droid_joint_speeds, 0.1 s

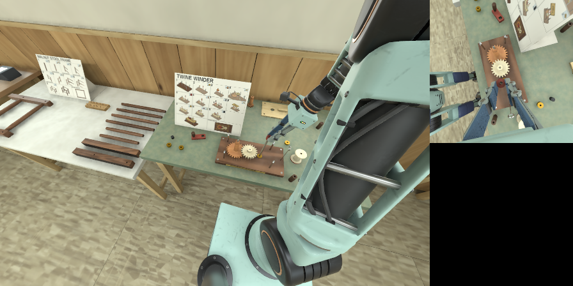R joints -28 18 -44 119 36 59 51, 418 19 206, -1 32 -95, 100 4 0, 22. Torso joints 386. Base. Camera -11 155 691, 55 16 -82, 27 -96 0

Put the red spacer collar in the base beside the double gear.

[0.11, 0.17, 0.10, 0.09, 0.19, -0.16, -0.22, 1.00, 0.000, 0.000, 0.000, 0.00]
